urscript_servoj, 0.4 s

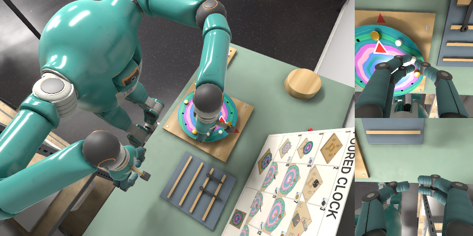R joints 102 102 -56 127 -69 94 -36, 385 -308 974, 1 1 -100, 0 -100 -1, 15, tips 0 -17 130, 12 15 130, -12 16 130. L joints 123 24 -75 70 -83 93 -22, 517 -88 921, 1 1 -100, -9 -100 -1, 1, tips 0 10 145, 12 -12 148, -12 -4 145. Torso joints 388. Base. Camera 605 -329 1594, -27 33 -90, 88 46 -10
servoj([1.7741, 1.7721, -0.9767, 2.2185, -1.1987, 1.6436, -0.6361]) # right
rq_move(225) # right
set_thumb([0.000, -0.017, 0.130]) # right
set_index([0.012, 0.015, 0.130]) # right
set_middle([-0.012, 0.016, 0.130]) # right
servoj([2.1515, 0.4102, -1.3094, 1.2209, -1.4549, 1.6269, -0.3799]) # left
rq_move(252) # left
set_thumb([0.000, 0.010, 0.145]) # left
set_index([0.012, -0.012, 0.148]) # left
set_middle([-0.012, -0.004, 0.145]) # left
set_torso([0.388])
set_base([0.000, 0.000, 0.0000])

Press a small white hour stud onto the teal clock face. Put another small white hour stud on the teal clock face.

servoj([1.7731, 1.7716, -0.9776, 2.2170, -1.1980, 1.6427, -0.6368]) # right
set_thumb([0.000, -0.016, 0.129]) # right
set_middle([-0.012, 0.016, 0.131]) # right
servoj([2.1482, 0.4108, -1.3105, 1.2281, -1.4570, 1.6232, -0.3726]) # left
rq_move(255) # left
set_thumb([0.000, 0.005, 0.144]) # left
set_index([0.012, -0.005, 0.145]) # left
